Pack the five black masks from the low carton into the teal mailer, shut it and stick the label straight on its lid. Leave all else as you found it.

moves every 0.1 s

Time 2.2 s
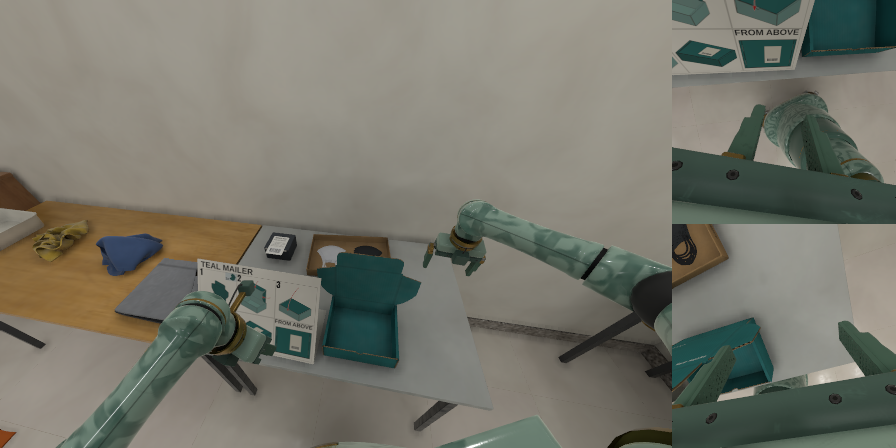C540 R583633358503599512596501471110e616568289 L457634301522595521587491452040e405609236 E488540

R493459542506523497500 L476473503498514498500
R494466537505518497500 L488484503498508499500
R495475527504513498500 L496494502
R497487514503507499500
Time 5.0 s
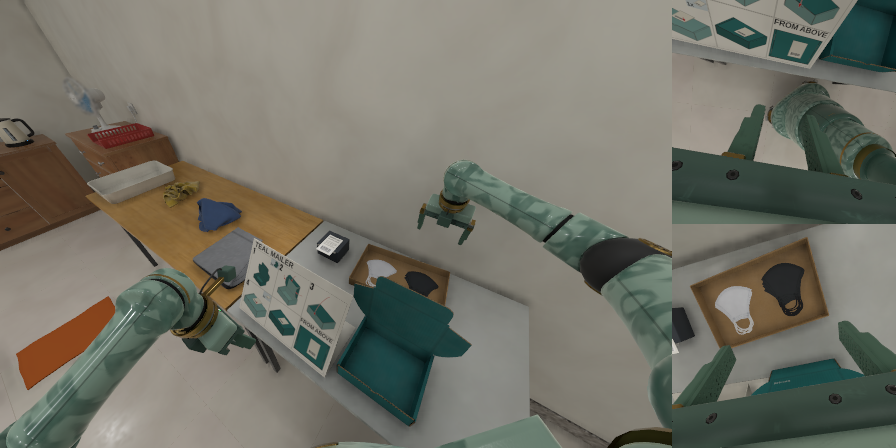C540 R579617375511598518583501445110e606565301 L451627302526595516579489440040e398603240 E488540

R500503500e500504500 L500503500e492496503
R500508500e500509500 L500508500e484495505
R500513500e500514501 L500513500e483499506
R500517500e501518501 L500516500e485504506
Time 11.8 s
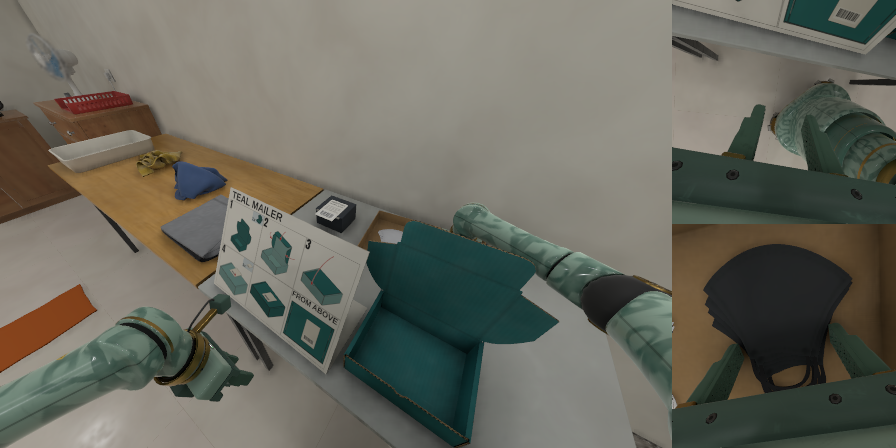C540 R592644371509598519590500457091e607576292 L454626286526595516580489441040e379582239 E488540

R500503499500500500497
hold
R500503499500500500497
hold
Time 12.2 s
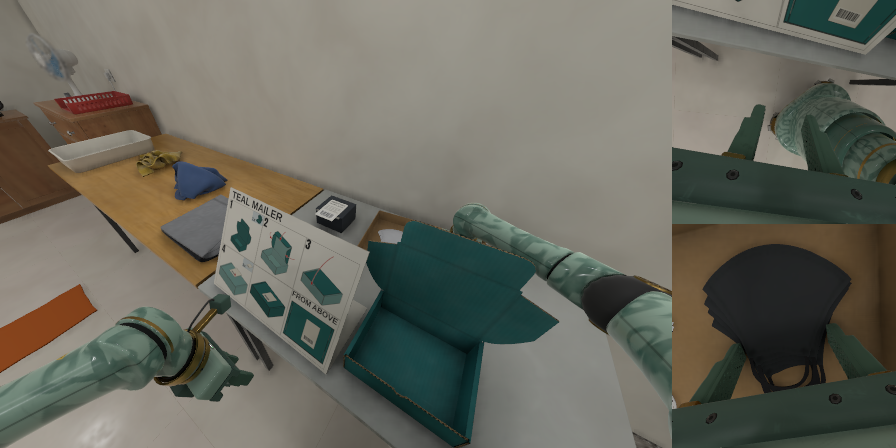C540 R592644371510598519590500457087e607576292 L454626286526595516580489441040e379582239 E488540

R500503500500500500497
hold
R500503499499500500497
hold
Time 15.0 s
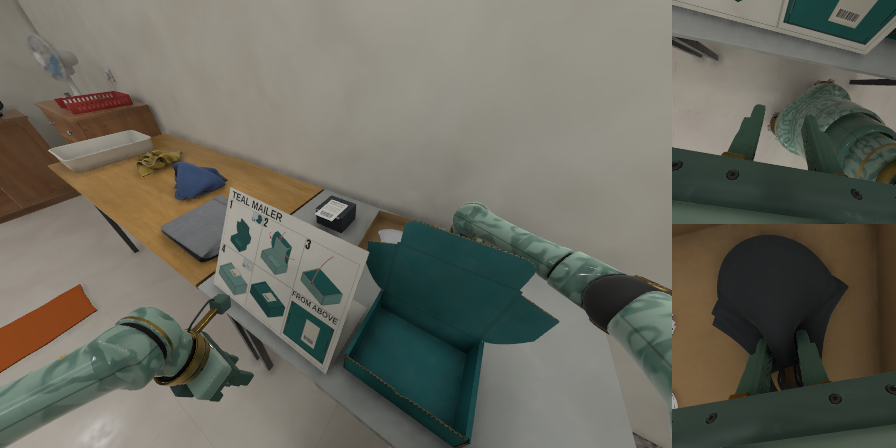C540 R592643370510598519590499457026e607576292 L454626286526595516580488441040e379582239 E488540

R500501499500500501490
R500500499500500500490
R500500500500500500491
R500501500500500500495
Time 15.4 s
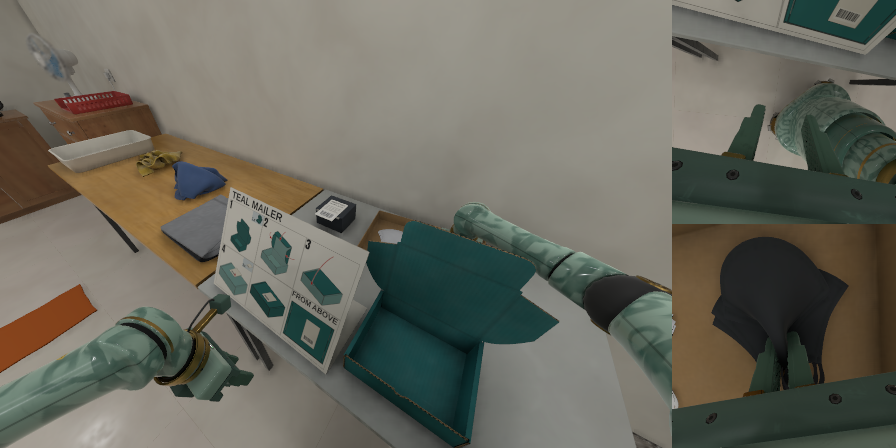C540 R592643370509598519590500457008e607576291 L454626286526595516580488441040e379582239 E488540

R500501500500500500495
R500500500
R500492500
R500481499
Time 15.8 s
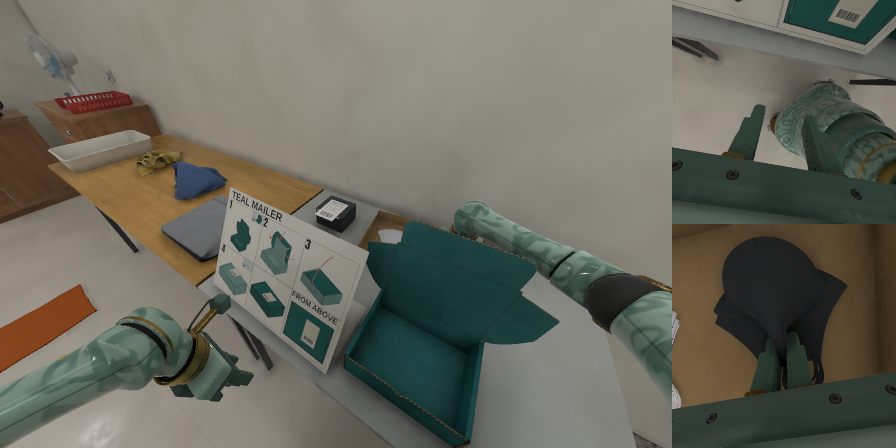C540 R592641370510598519590500457008e607575291 L454626286526595516580488441040e379582239 E488540

R500468499
R500459499499499500500
R497453500500491498500
R492452498500481495500
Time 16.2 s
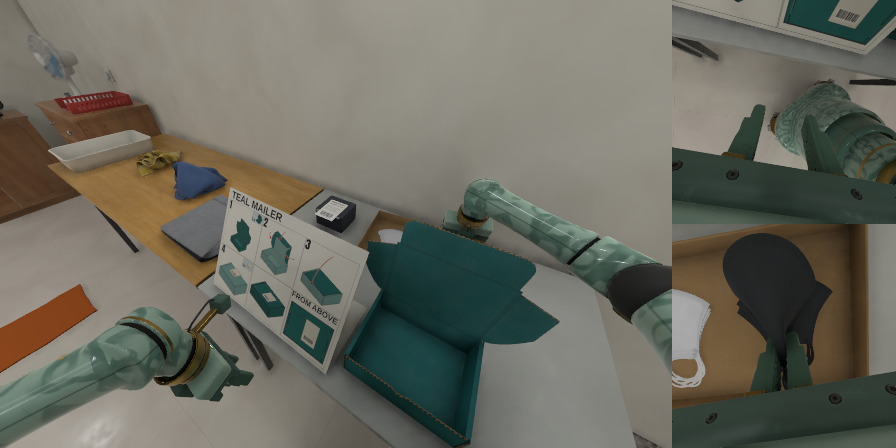C540 R591623370510597521594498466008e611569291 L454626286526595516580488441040e379582239 E488540

R484456490499473494500
R478464481497469494500
R478474479497471495500
R482484482497478496500
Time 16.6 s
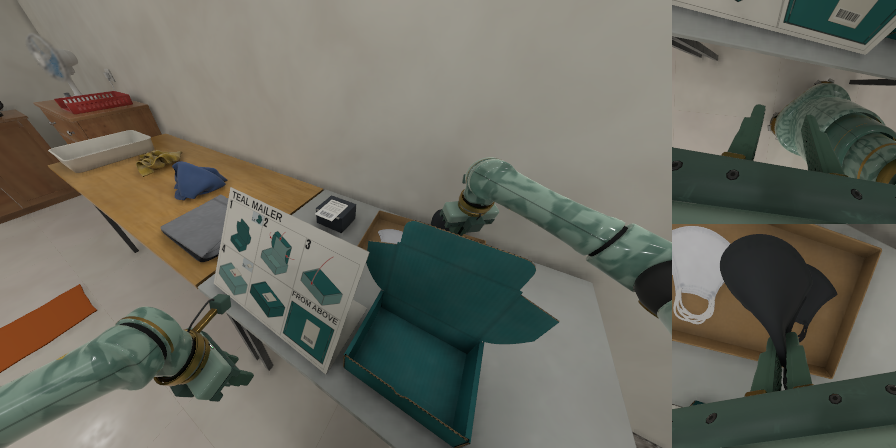C540 R584610364509597522599490503007e615564290 L454626286526595516580488441040e379582239 E488540

R489492490498487497500
hold
R499499499
hold
hold
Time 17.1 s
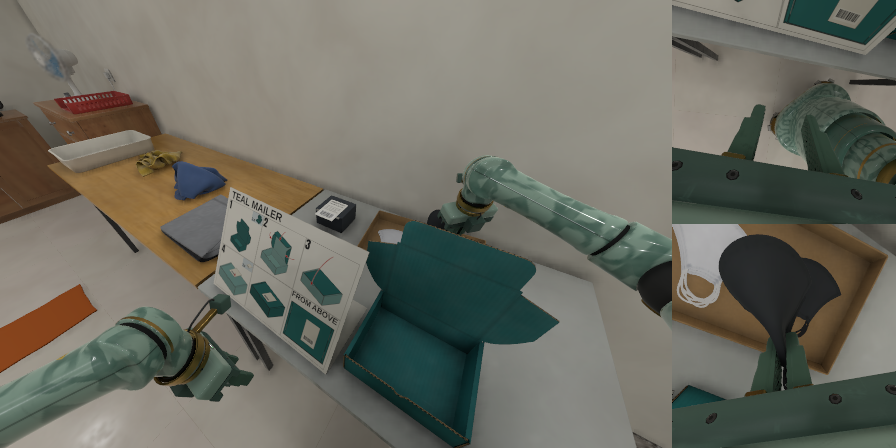C540 R581608361509597522598487514007e616563290 L454626286526595516580488441040e379582239 E488540

hold
hold
B498501494
B495504483
L501499499 B491508470
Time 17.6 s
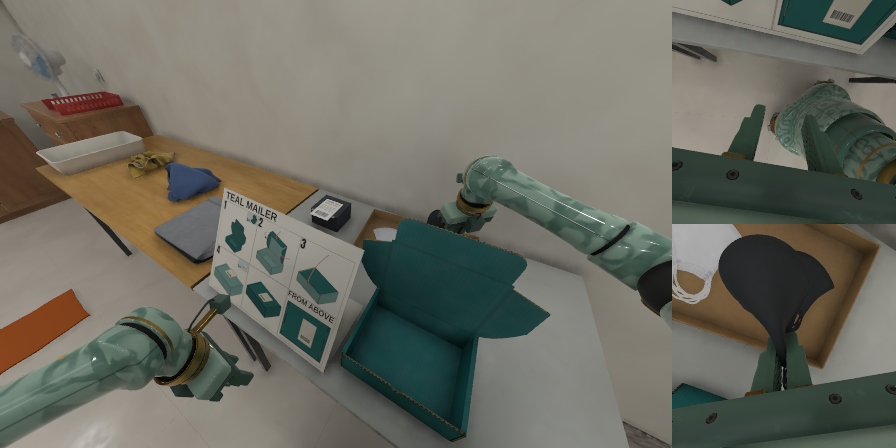C540 R581608361509597521598488514007e616563289 L454626286526595516580488441040e379582238 E488540

B488512459
B485515447
B482517438
B480519433
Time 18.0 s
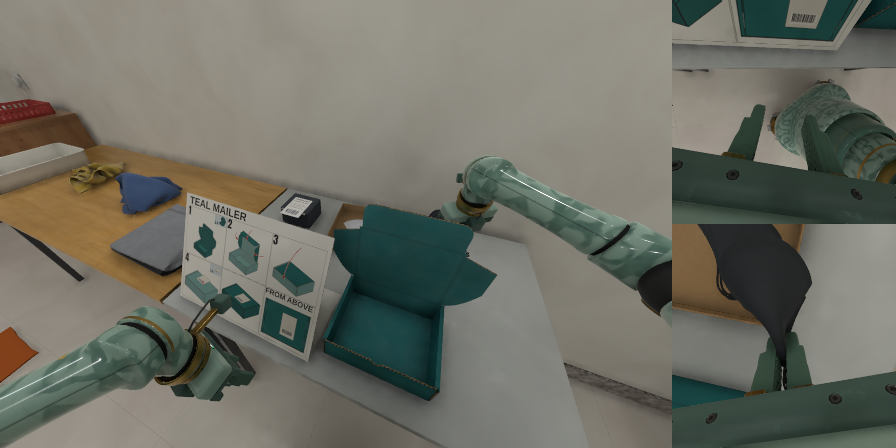C540 R581608361509597522598488514007e614563294 L454626286526595516580488441040e379582237 E488540

B479520428
B479521425
B478521424
B479520427
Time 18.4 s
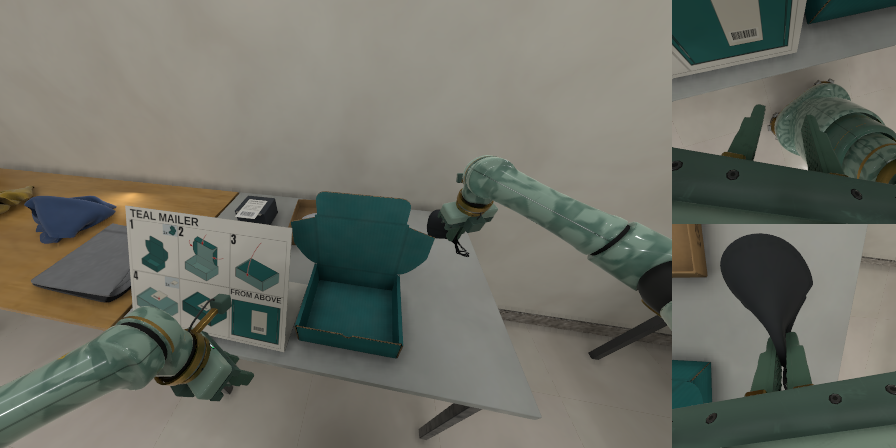C540 R581608361509597522598488514007e614563294 L454626286526595516580488441040e379582237 E488540

B481519433
B483517441
B485514449
B488510461
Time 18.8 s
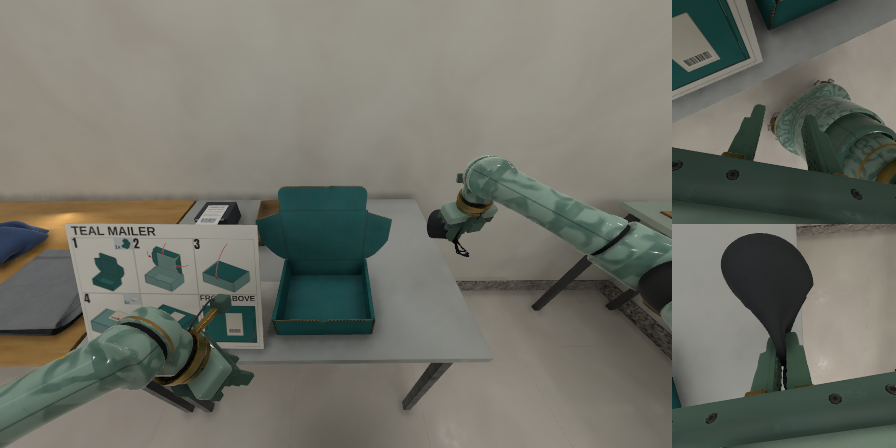C540 R581608361509597522598488514007e615563292 L454626286526595516580489441040e379582238 E488540

B492507473
B496504486
hold
hold
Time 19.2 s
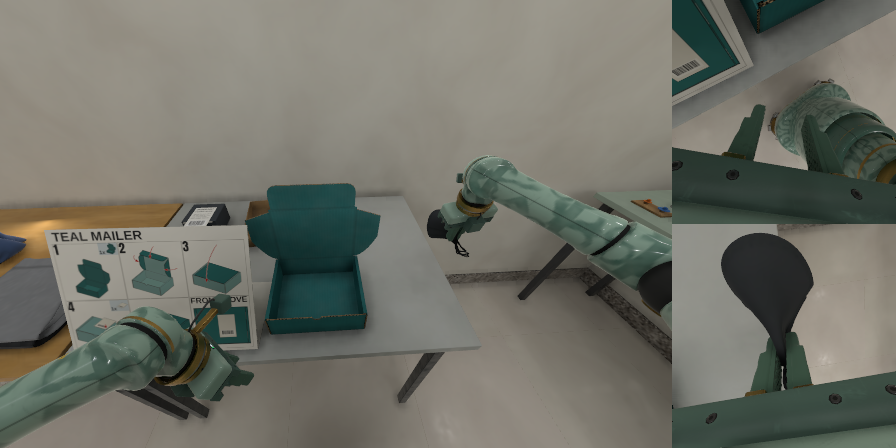C540 R581608361509597522598488515007e616563289 L454626286526595516580488441040e380582239 E488540

hold
hold
hold
R499499498500499500500
R492498488499495499500
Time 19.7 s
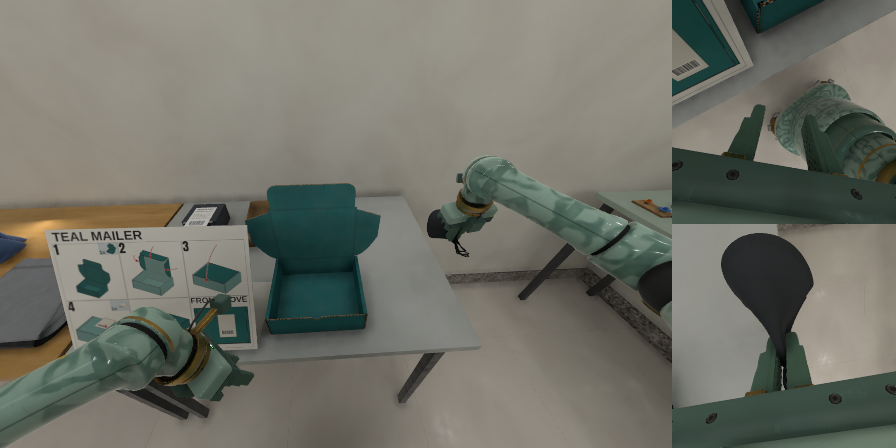C540 R581608361509597522598488515007e616563289 L454626286526595516580488441040e380582239 E488540

R483495476497489498500
R471492465495482497500
R461490459494476497500
R456489460493473498500
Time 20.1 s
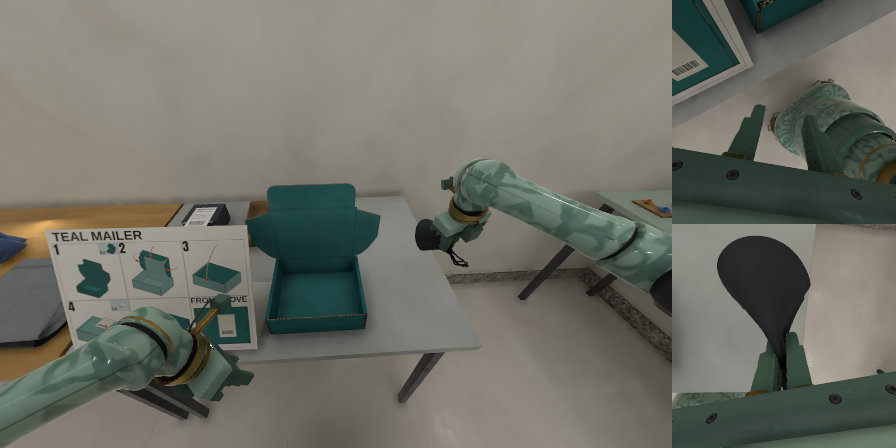C540 R569605348508598518591485540007e617561289 L454626286526595516580488441040e379582239 E488540

R452487463492471499500
R449487468493470499500
R445488473493470500500
R443490479494470502500
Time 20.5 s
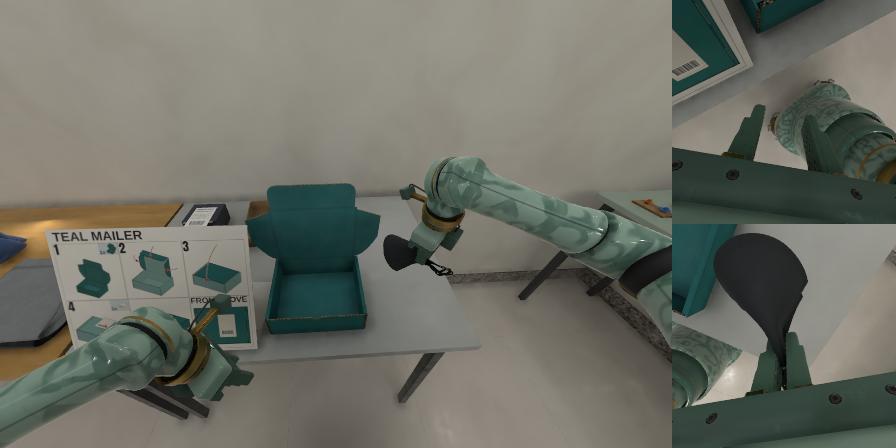C540 R547600334503599511565490576007e609560297 L454626286526595516580489441040e379582239 E488540

R440494484495470503500e459508527
R438500490496472503500e453515524
R438505497497475504500e450518520
R441511503498478505500e449522513
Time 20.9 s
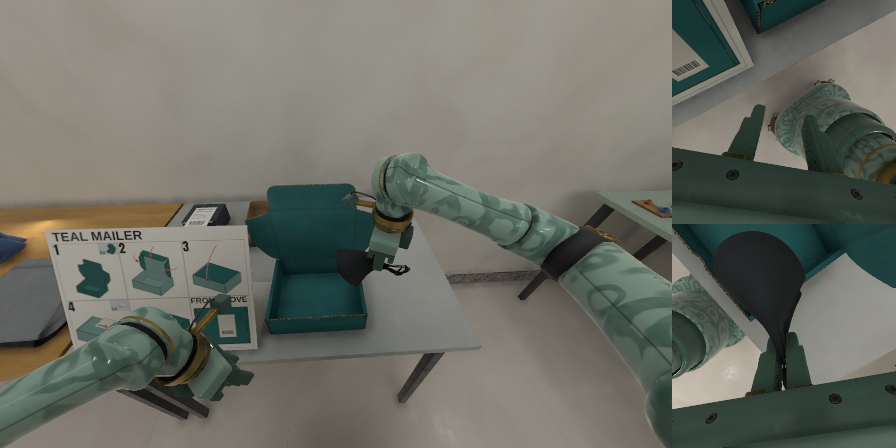C540 R520599329495600504528498596006e589565307 L454626286526595516580489441040e380582239 E488540

R443516506499480505500e449526507
R446518509500482505500e450527501
R452519511500485505500e454525497
R462517510501489504500e463520494
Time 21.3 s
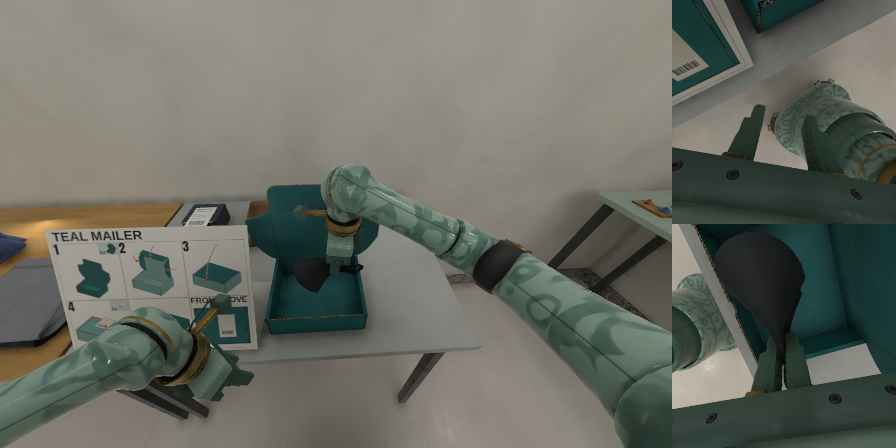C540 R497607333488599499501501600006e567576309 L454626286526595516580489441040e380582239 E488540

R474513507501493503500
R487507504
hold
hold
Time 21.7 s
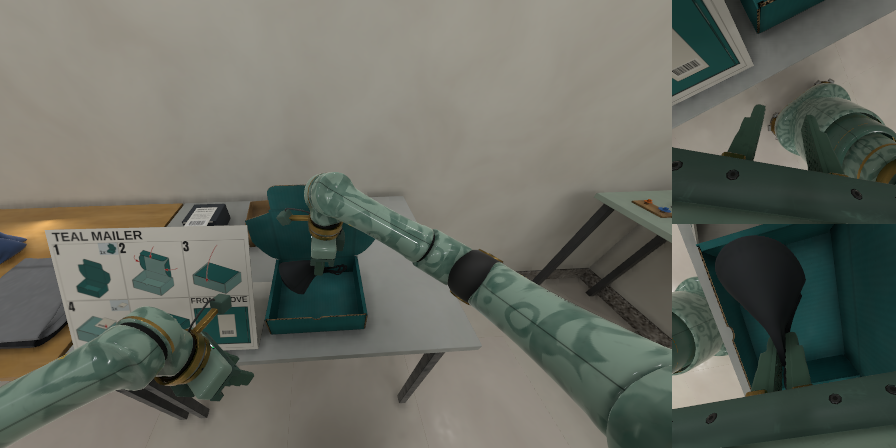C540 R490611335486599498494501600006e560579308 L454626286526595516580488441040e380582239 E488540

R501499500501500501500
hold
hold
hold
hold
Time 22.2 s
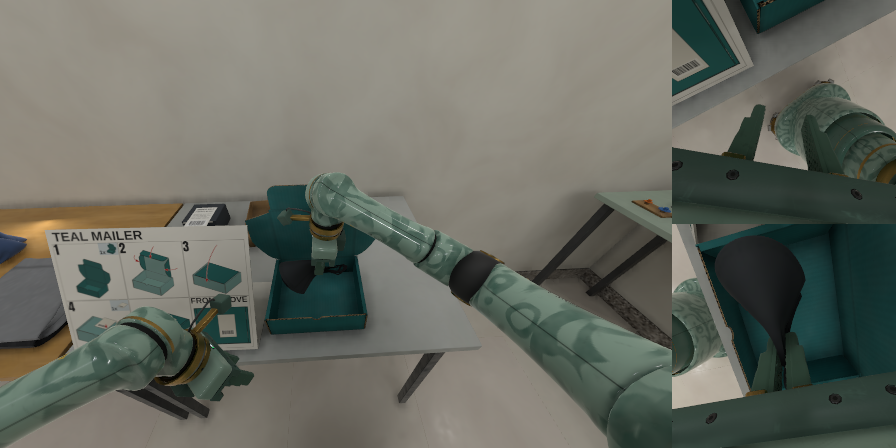C540 R490610335485599499494500600006e560580307 L454626286526595516580488441040e380582239 E488540

R500509502
R500519504
R500527505
R500532505
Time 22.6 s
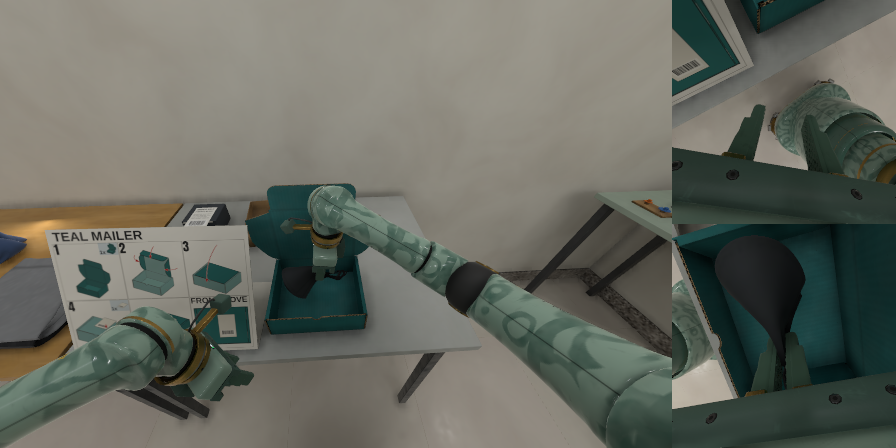C540 R490620337485599499494500600006e559584305 L454626286526595516580488441040e380582239 E488540

R500533503
R500533501e496519486
R500532500
R500531499
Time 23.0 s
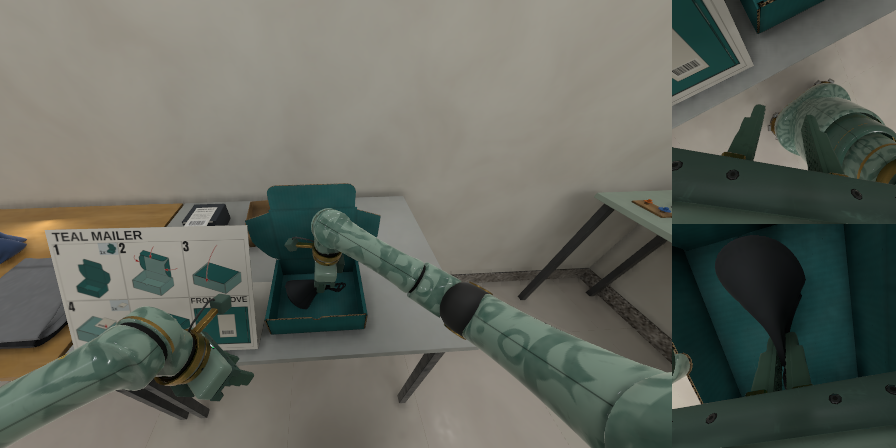C540 R490634338485599499494500600006e558591299 L454626286526595516580489441040e380582239 E488540

R500526500
R500520500
R500510499
R500503499
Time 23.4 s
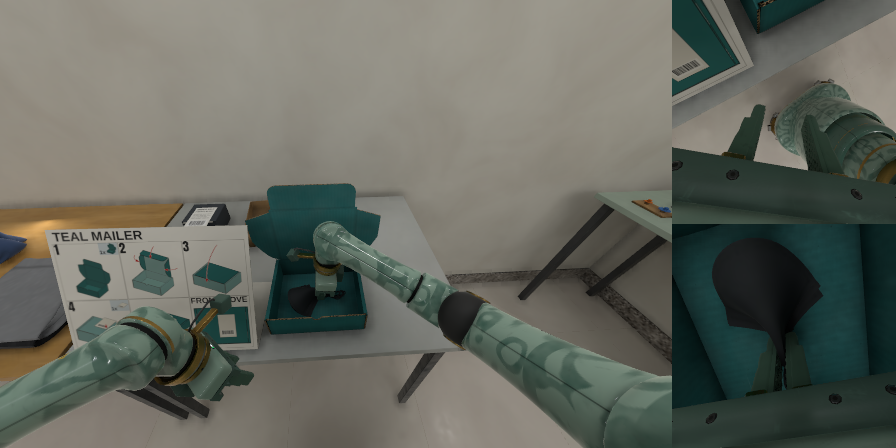C540 R490642337485599499494500600006e557594297 L454626286526595516580488441040e380582239 E488540

hold
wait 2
R501499500500500500540
R501499500500500500540
R500499500500500500536
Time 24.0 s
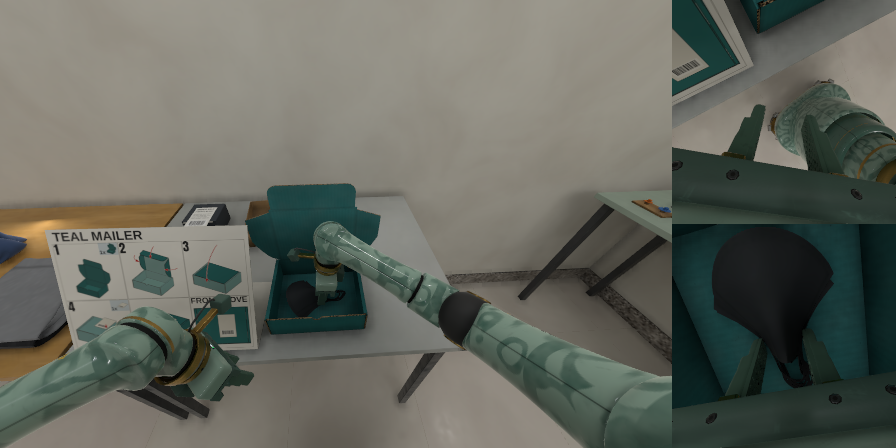C540 R490642337485599499494500600046e557594297 L454626286526595516580488441040e380582239 E488540

hold
hold
hold
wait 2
R500494499
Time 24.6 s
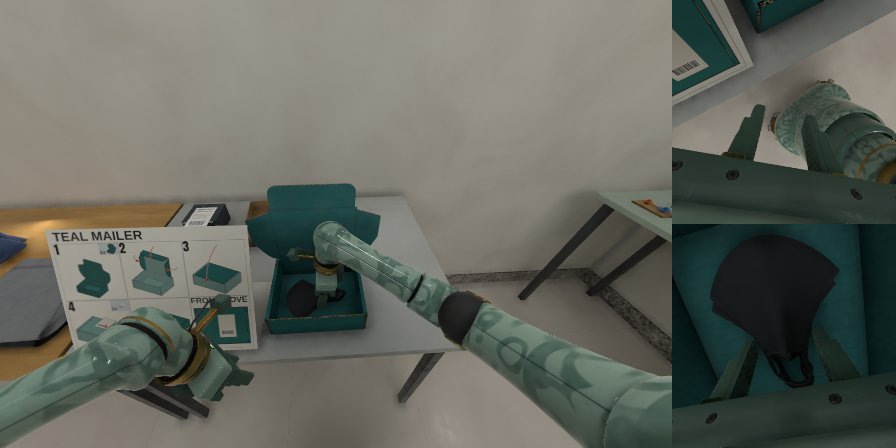C540 R490641337485599499494500600060e557594297 L454626286526595516580488441040e380582239 E488540

R500484499
R500471500
R500461500
R501454500501502500500
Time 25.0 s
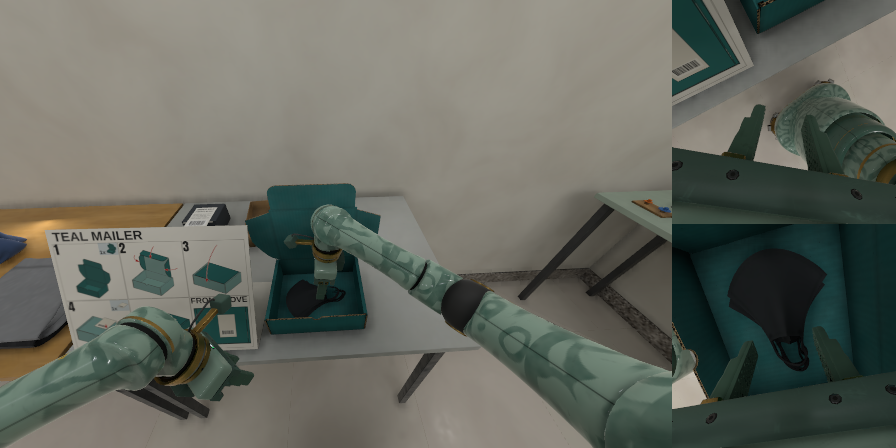C540 R490628338485599500495499600060e558590300 L454626286526595516580488441040e380582239 E488540

R503450500502505502500
R510448500504509504500
R521447500505513506500e529480511
R530448502504516507500e536479509
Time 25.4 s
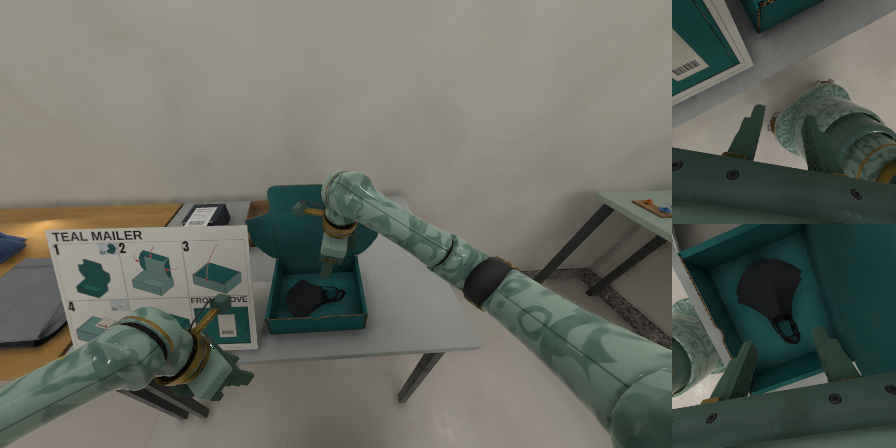C540 R496605338479597510511493599060e567581306 L454626286526595516580488441040e380582239 E488540

R535450504502518507500e539475507
R537452506501520506500e539470505
R537452509499521506500e536467504
R537452512497521506500e533465503
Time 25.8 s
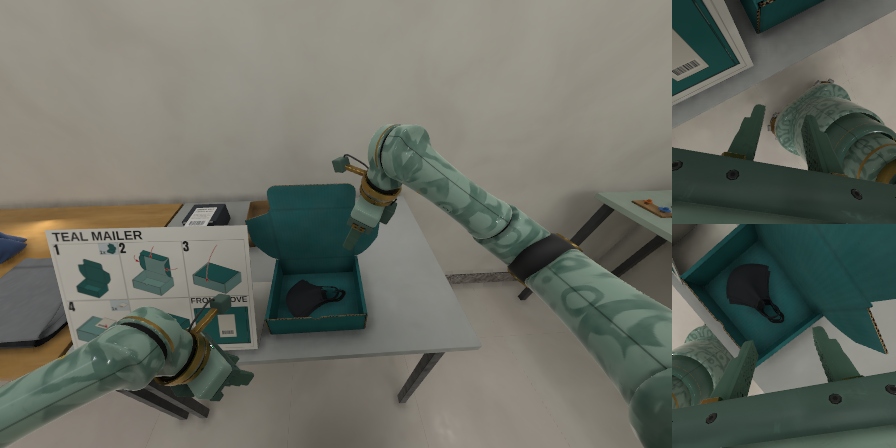C540 R512584341474595518540494591060e583569308 L454626286526595516580488441040e379582239 E488540

R537452515495523505500e528461502
R537453516493524504500
R538453516492525504500
R534459514492523503500
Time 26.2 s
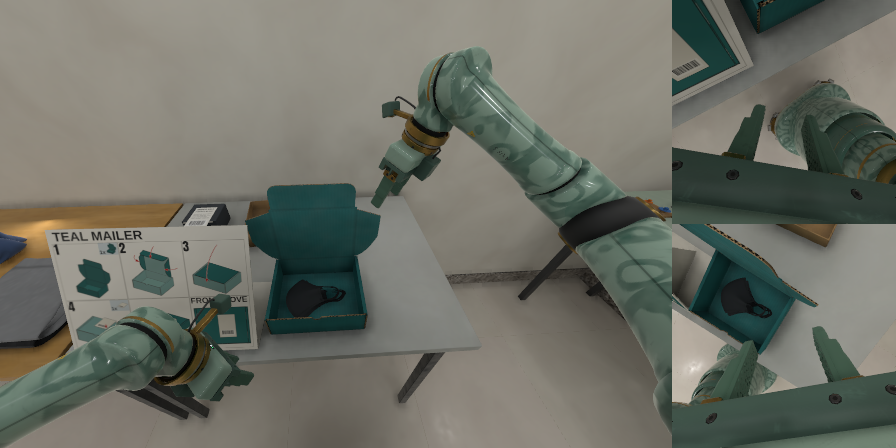C540 R526566348474595518567504574060e595552308 L454626286526595516580488441040e379582239 E488540

R528468512493518501500
R518480508495512500500
R508491503
R501498500500501500500
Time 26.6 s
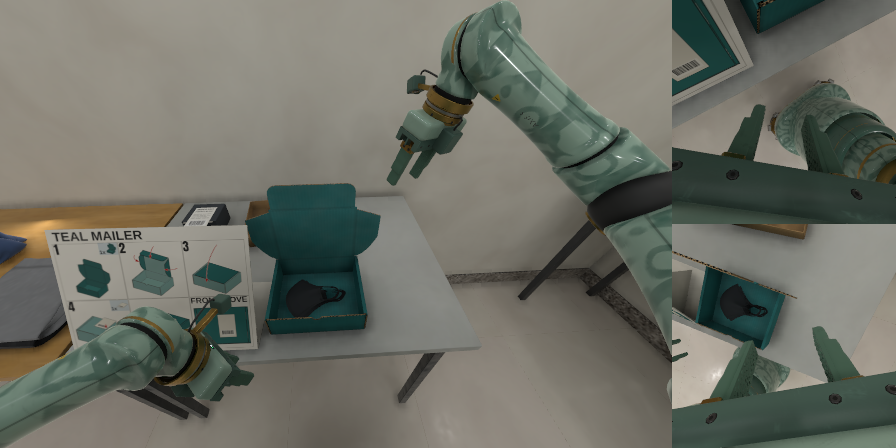C540 R534557351476596516580510559060e598542307 L454626286526595516580488441040e379582239 E488540

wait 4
R500499499
hold
hold
hold
B501499503
B504497512
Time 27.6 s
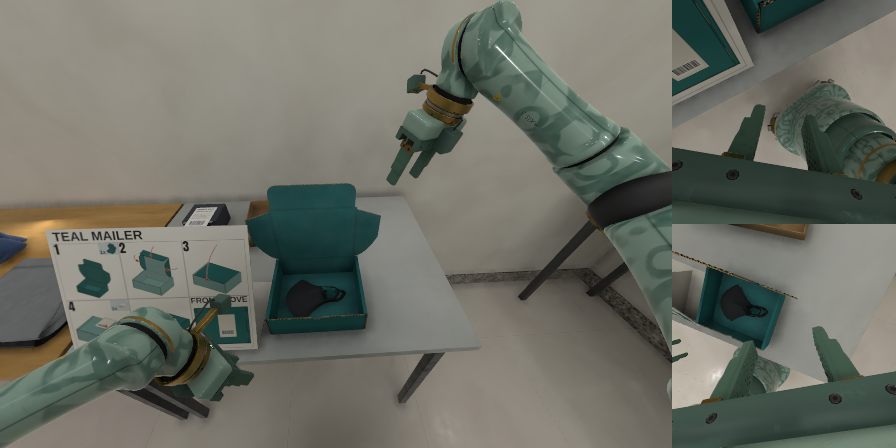C540 R534557351476596516580510559060e598542307 L454626286526595516580489441040e379582239 E488540

B507494524
B511491537
B516489549
R500500500 B519487558
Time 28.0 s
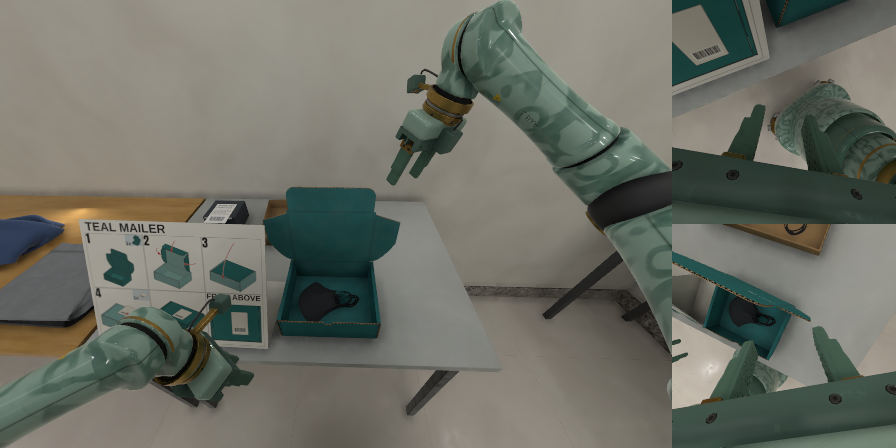C540 R534557351476596516580510559060e598542307 L454626286526595516580489441040e379582239 E488540

B521485565
B523483571
B525482575
B524483574
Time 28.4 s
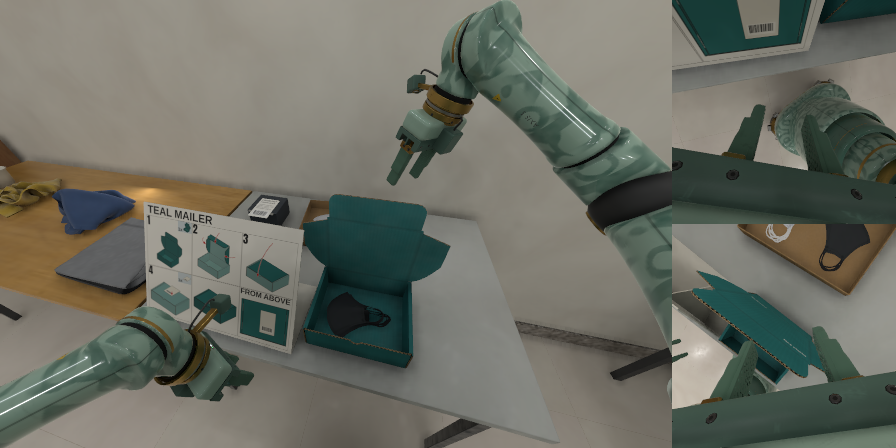C540 R534557351476596516580510559060e596542311 L454626286526595516580489441040e379582237 E488540

B524484573
B522485568
B520485563
B517487554
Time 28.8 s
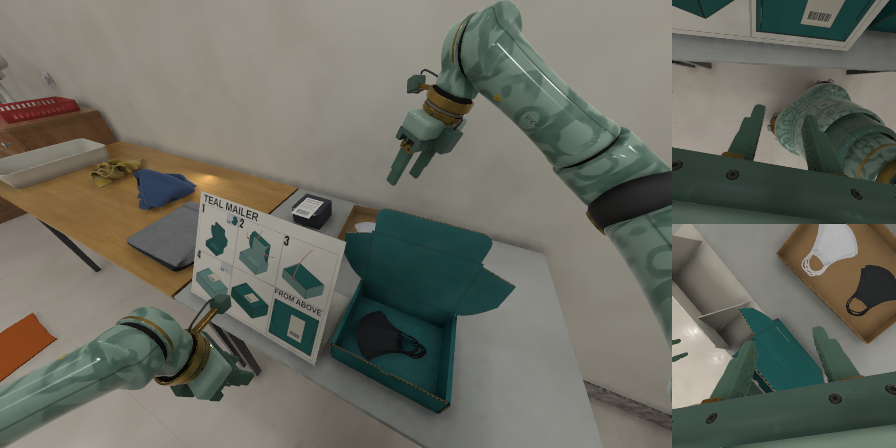C540 R534557351476596516580510559060e598542307 L454626286526595516580488441040e380582239 E488540

B514490542
B510493531
B506496518
hold
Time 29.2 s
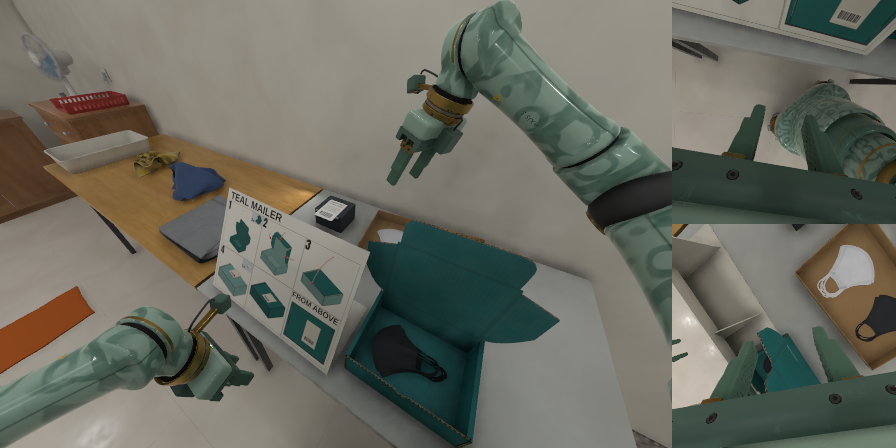C540 R534557351476596516580510559060e598542307 L454626286526595516580488441040e380582239 E488540

hold
hold
hold
hold
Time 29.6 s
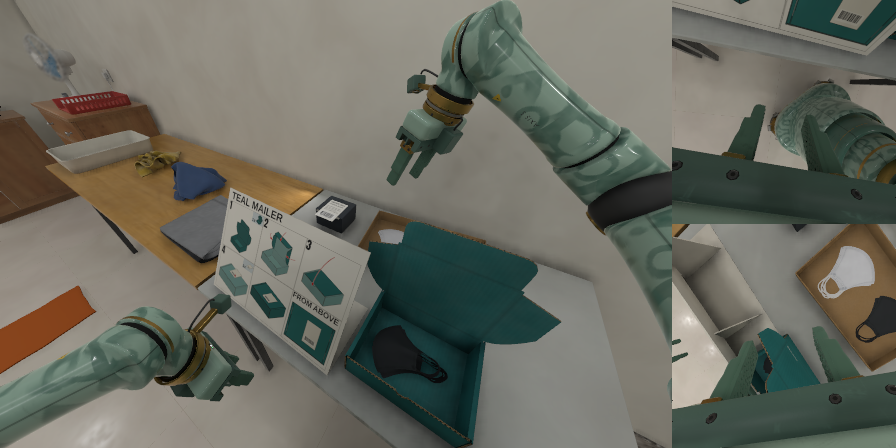C540 R534557351476596516580510559060e598542307 L454626286526595516580488441040e380582239 E488540

R509510501499505499500
R519522502498511498500
R530533503497517498500
R536540504497521498500
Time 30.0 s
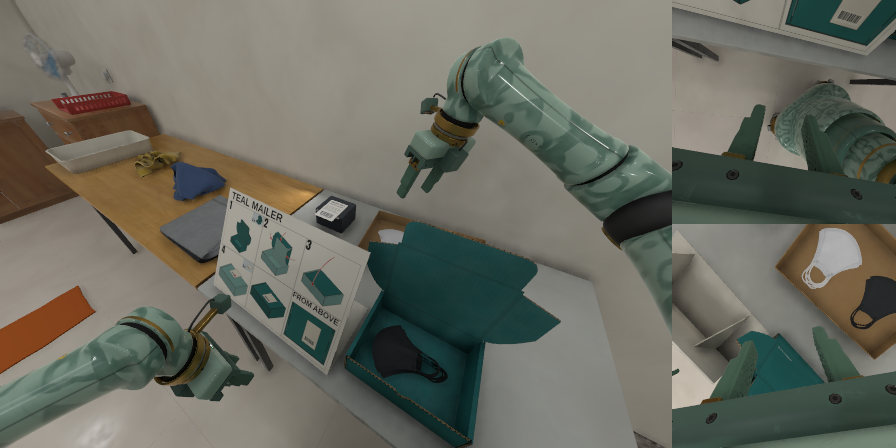C540 R544568352482597517590510542060e603546304 L454626286526595516580488441040e379582239 E488540

R538544504497522497500
R539544504498522497500
R539544504498523497500e517518482
R539543504499523497500
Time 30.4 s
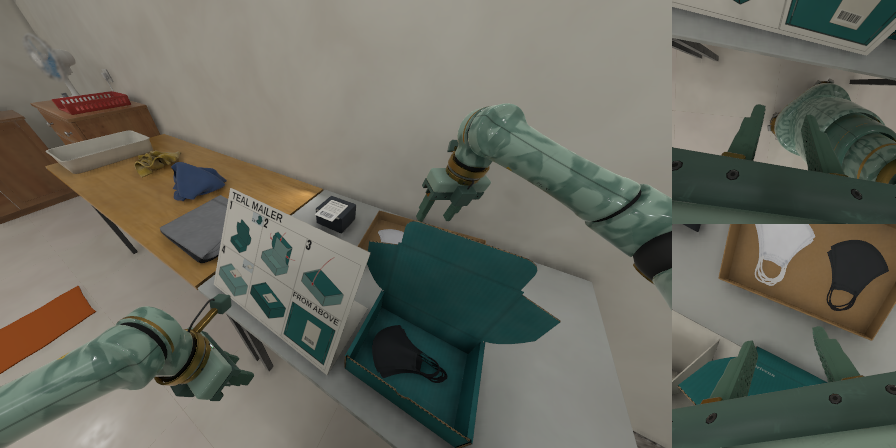C540 R561588355492598518599506509060e612554296 L454626286526595516580488441040e379582239 E488540

R539544504499523497500
R539543505500523497500
R539543505501523497500
R537541504501522497500
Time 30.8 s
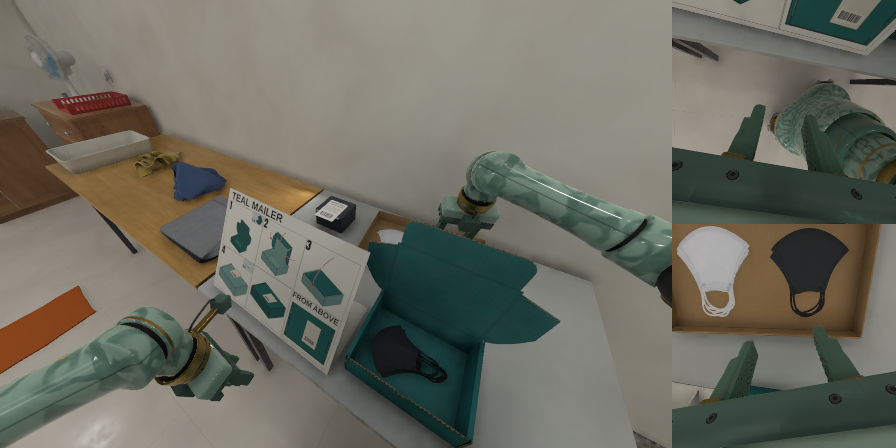C540 R578607357503598518596502474060e618559289 L454626286526595516580488441040e379582239 E488540

R531535503501518497500
R523526502502513498500
R512514501501507499500
hold
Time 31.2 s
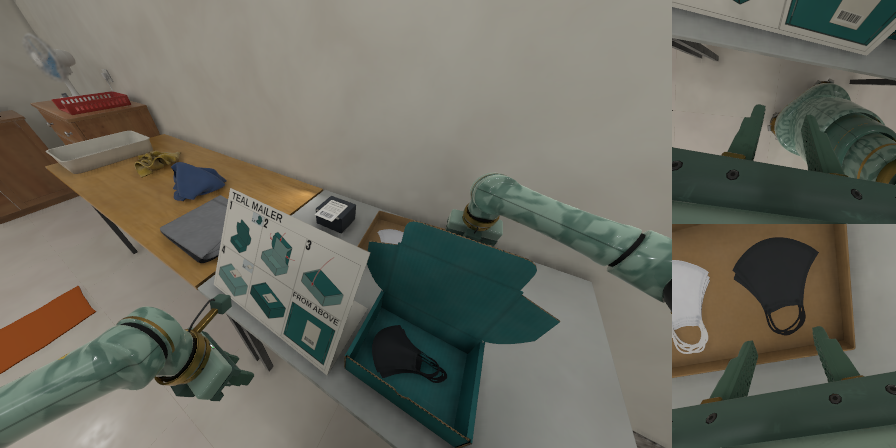C540 R586617358509598518591500458060e619562286 L454626286526595516580489441040e379582239 E488540

R500499500
hold
R500501500501500500540
R502507505500500500540
R506515511500499500540
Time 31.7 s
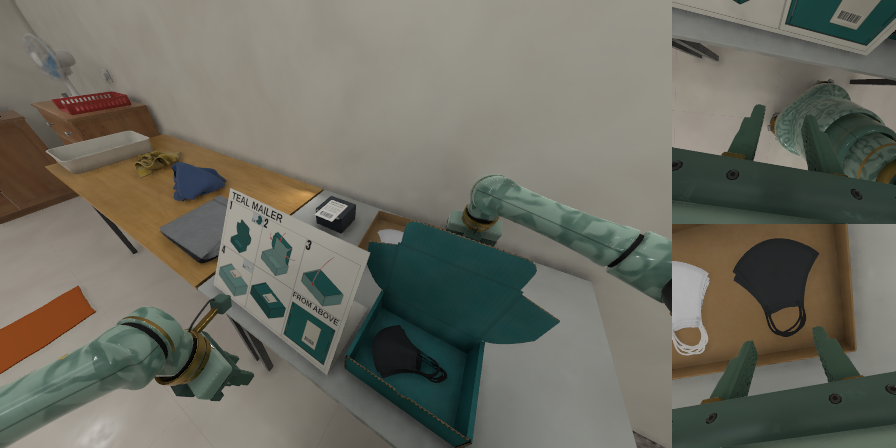C540 R587618359509598519591500458060e619562286 L454626286526595516580489441040e379582239 E488540

R509524517500498500540
R511530520500497500540
R509532518501497500540
R506531513
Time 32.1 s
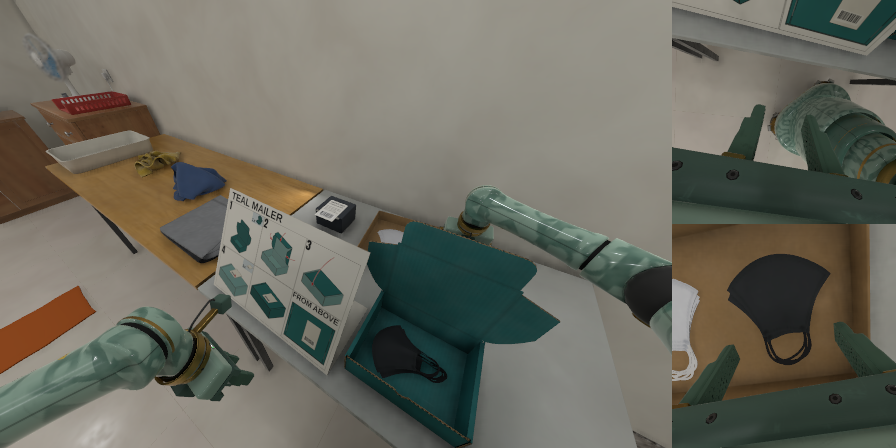C540 R591630366508598519592500462101e614568289 L454626286526595516580489441040e379582239 E488540

R504529506
R501527502
R500521500
R500515499
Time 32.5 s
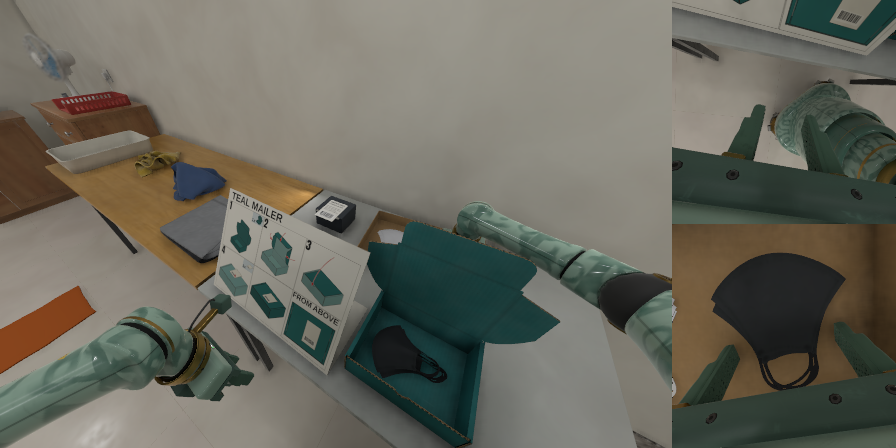C540 R592642368508598519592500462101e610573290 L454626286526595516580489441040e379582239 E488540

R500508499
R500505500
hold
hold
